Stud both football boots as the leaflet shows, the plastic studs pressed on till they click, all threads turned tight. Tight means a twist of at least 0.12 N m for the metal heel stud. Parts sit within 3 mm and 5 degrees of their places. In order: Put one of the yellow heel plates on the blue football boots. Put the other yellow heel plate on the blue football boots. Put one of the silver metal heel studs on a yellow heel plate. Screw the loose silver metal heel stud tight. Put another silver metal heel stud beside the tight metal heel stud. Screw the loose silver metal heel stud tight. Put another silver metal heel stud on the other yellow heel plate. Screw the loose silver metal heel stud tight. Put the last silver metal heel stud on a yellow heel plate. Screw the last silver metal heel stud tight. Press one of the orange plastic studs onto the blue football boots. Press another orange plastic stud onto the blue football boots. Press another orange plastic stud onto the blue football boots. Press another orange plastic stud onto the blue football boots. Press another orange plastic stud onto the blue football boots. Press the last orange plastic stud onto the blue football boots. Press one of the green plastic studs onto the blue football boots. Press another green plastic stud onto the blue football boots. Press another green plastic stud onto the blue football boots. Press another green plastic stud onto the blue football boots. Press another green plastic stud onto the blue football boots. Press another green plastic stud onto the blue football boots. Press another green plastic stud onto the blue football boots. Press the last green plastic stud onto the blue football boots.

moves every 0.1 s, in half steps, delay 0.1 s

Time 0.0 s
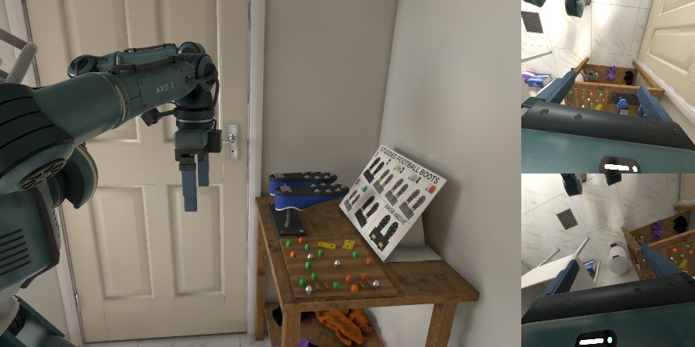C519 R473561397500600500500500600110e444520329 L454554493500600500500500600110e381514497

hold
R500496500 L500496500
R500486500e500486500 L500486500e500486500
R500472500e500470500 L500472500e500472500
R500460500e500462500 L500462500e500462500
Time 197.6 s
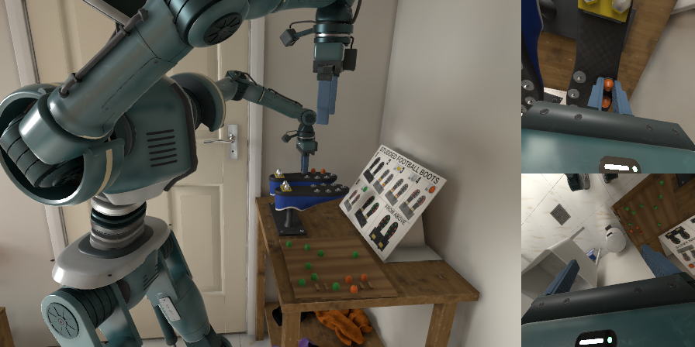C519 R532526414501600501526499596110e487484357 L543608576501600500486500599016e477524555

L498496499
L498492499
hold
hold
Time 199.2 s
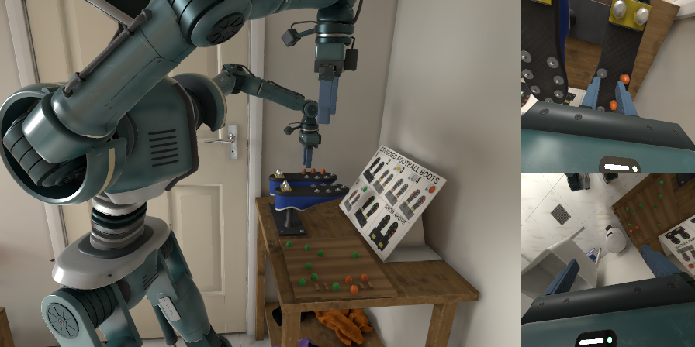C519 R533526415500600500526500596110e486484357 L545598565500600500487500599028e475518555

L516498390
L516502390
L516506390
L516508390
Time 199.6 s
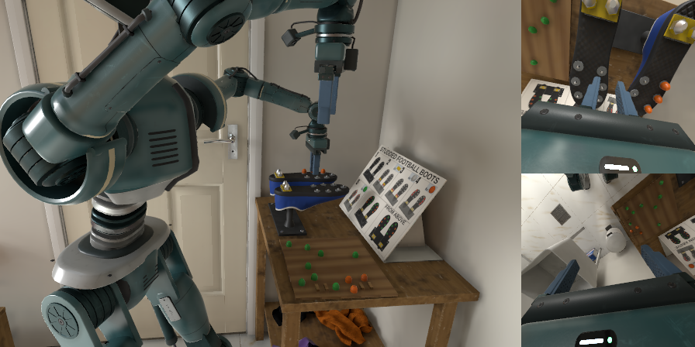C519 R533526415500600500526500596110e486484357 L548597544500600501487499599028e477520555

L515512392
L517516394
L517520392e550598471
L517524392e556586460
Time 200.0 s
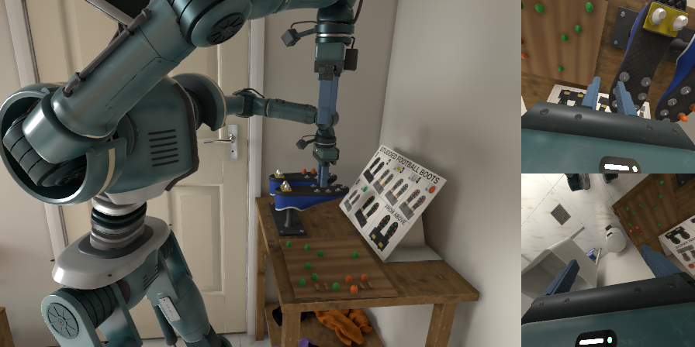C519 R533526415500600500526500596110e486484357 L553600517500600501486500599028e485538553

L517528394e556580452
L514530396
L514534396498500501500
L516538398
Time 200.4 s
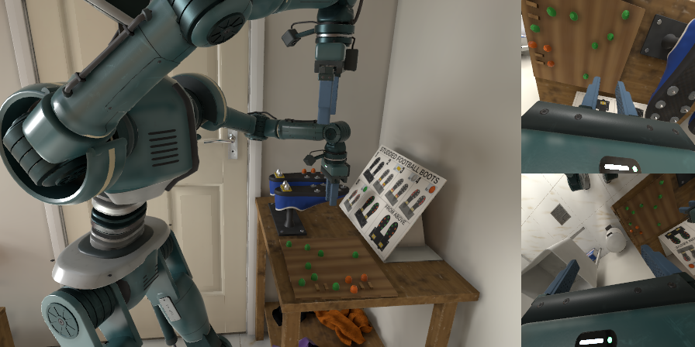C519 R533526415500600500526500596110e486484357 L556606493500600500487500599028e497557543

L515544400
L515548400
L515552402
L515558408
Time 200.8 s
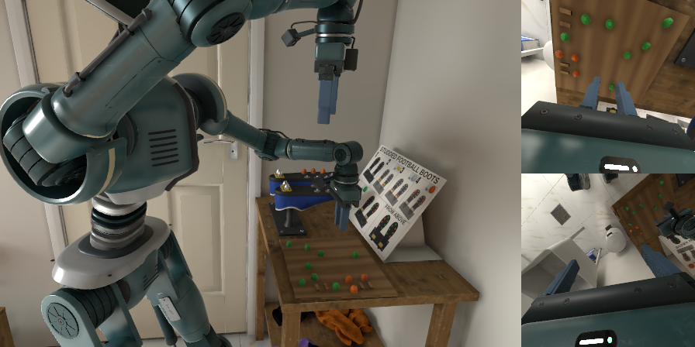C519 R533526415500600500526500596110e486484357 L560616471500600500487500599028e508569527

L514562417
L511562428
L507554450
L505544470
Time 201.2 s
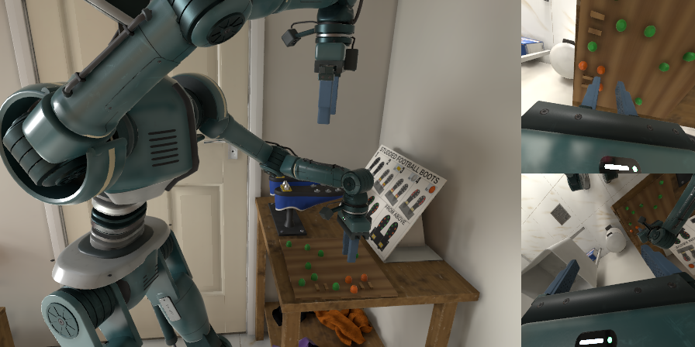C519 R533526415500600500526500596110e486484357 L563629453500600500487500599028e513577511

L502524488
L501508496
L500500500
hold
hold
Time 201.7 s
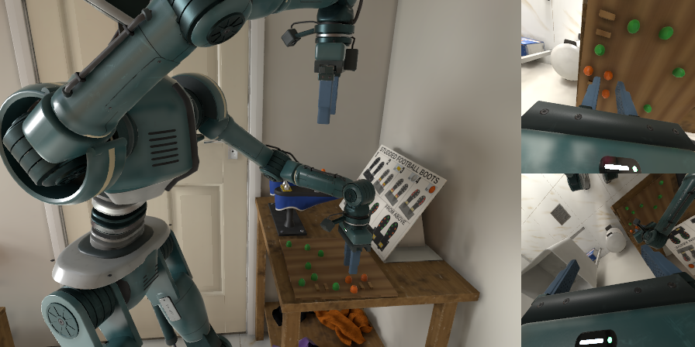C519 R533526415500600500526500596110e486484357 L563634451500600500487500599028e513580507

hold
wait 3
L499514502
L500530500
L500538500
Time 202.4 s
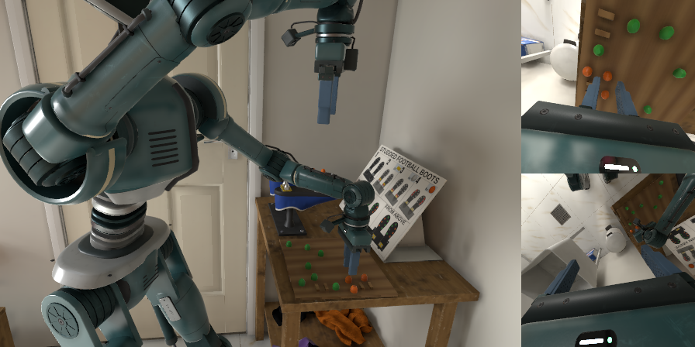C519 R533526415500600500526500596110e486484357 L563636451500600500487500599028e513580507

L500536500
L500524500
L500514500
hold
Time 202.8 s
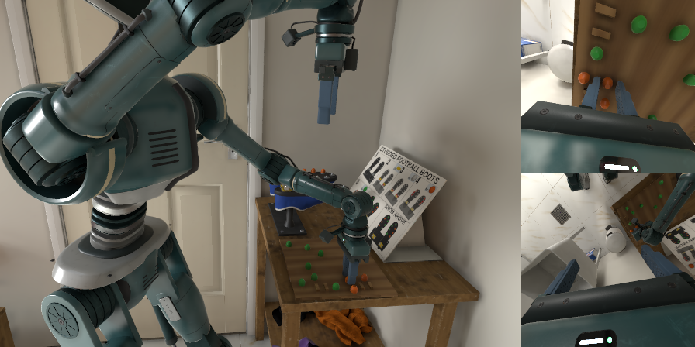C519 R533526415500600500526500596110e486484357 L563642451500600500487500599028e512582506

hold
L500500500500500500472
hold
hold
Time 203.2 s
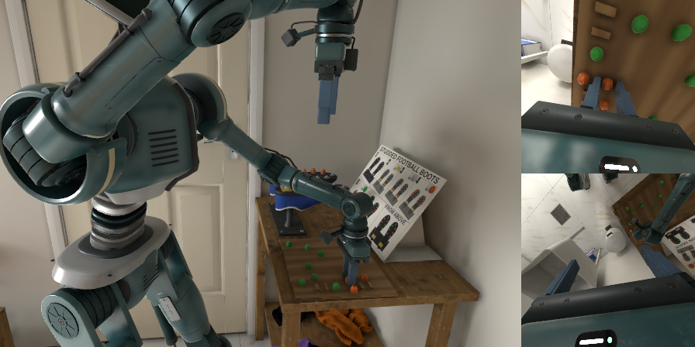C519 R533526415500600500526500596110e486484357 L563643451500600500487500599026e511582506

hold
hold
hold
L499482502
L502460509
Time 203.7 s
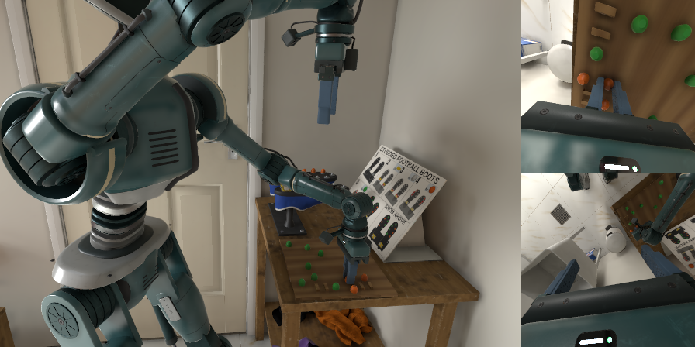C519 R533526415500600500526500596110e486484357 L563643451500600500487500599017e511582506

L503446532
L504442557e499468552
L506440573
L506440579
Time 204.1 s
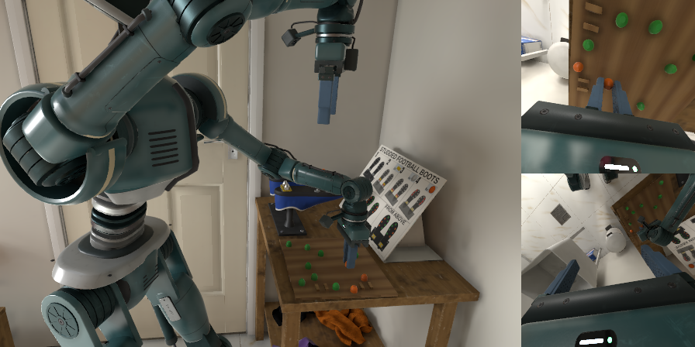C519 R533526415500600500526500596110e486484357 L564632458500600500487500599017e512578513

L504442585
L506444585
L505446587
L505448587
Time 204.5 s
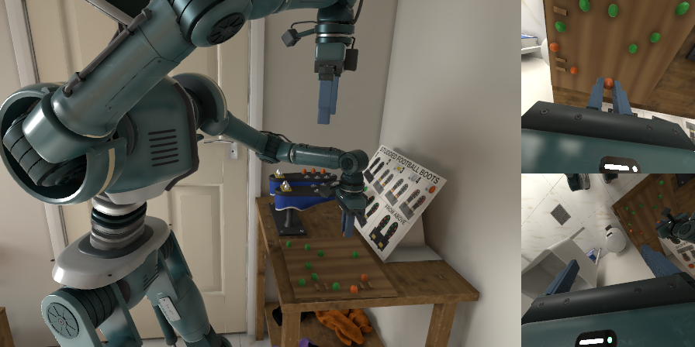C519 R533526415500600500526500596110e487484357 L565619476500600500487500599017e508570526

L507452590
L507454590
L506456592
L506458592
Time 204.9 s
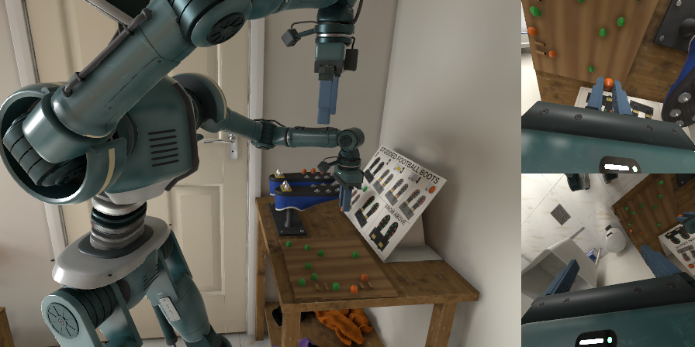C519 R533526415500600500526500596110e487484357 L566608496500600500487500599017e503561537

L507460594
L507464594
L507474590502500499500
L507484583
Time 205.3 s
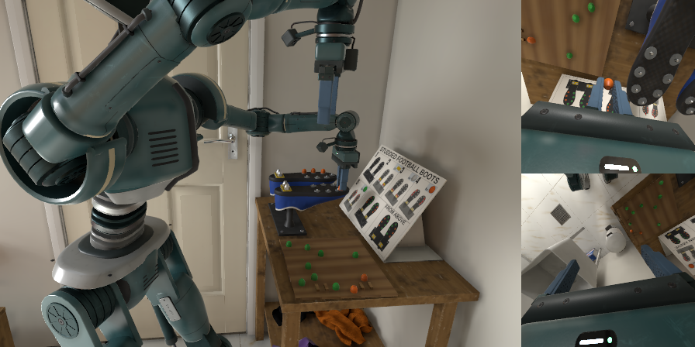C519 R533526415500600500526500596110e487484357 L567600517499600499487501599017e497553544

L505500562
L503512538
L503510518
L500504506
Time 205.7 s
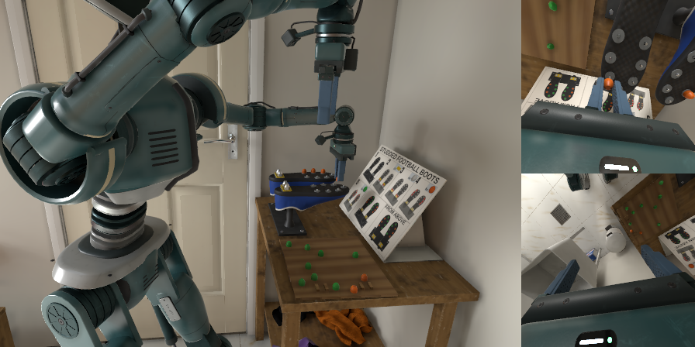C519 R533526415500600500526500596110e486484357 L568599531500600500487500599017e495549547

L500500500
hold
L501502498
L501512498
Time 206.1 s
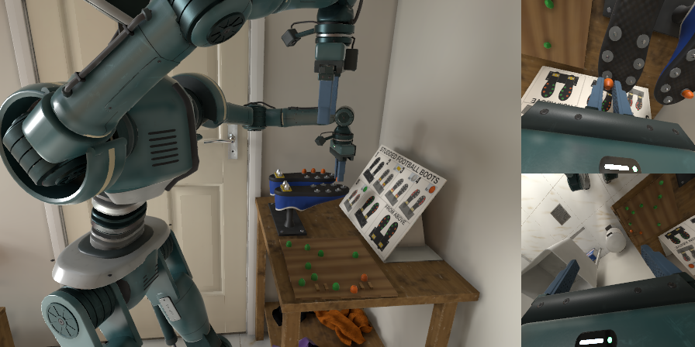C519 R533526415500600500526500596110e486484357 L568599532500600500487500599017e495549547

L501522498
L501526498
L500524500
L500520500
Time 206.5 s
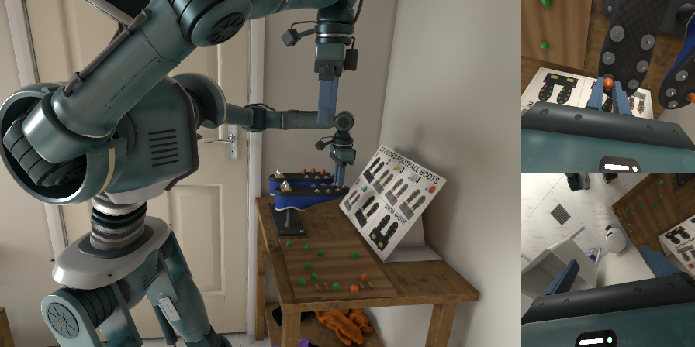C519 R533526415500600500526500596110e486484357 L568604531500600500487500599017e495550546

L500516500
L500516500
L500520500
L500528500
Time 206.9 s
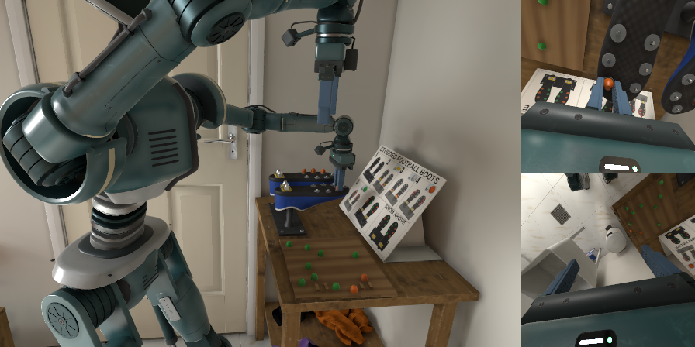C519 R533526415500600500526500596110e486484357 L568607531500600500487500599017e494552546

L500538500
L500540500
L498538501
hold
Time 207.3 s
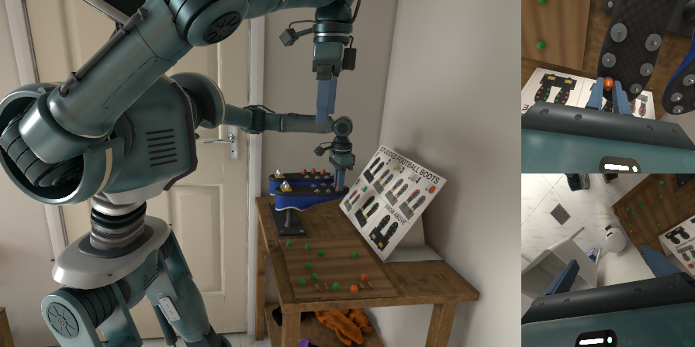C519 R532526414501600501526499596110e487484357 L569608531502600500486500599017e494552546

hold
L498514501
L498496501e501490502
L498492499
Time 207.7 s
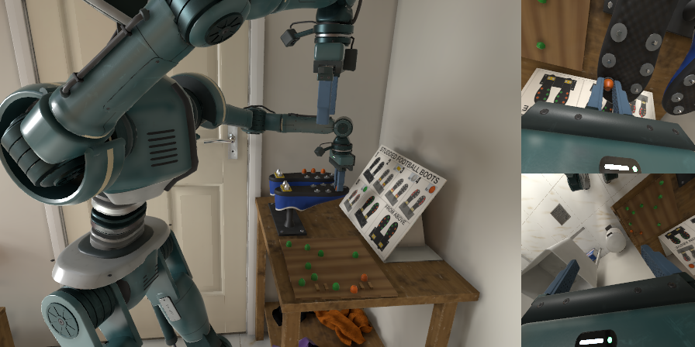C519 R533526414500600500526499596110e486484357 L569608531501600500487500599016e494552546

hold
L498492501500500500500
hold
L498492501500500500512
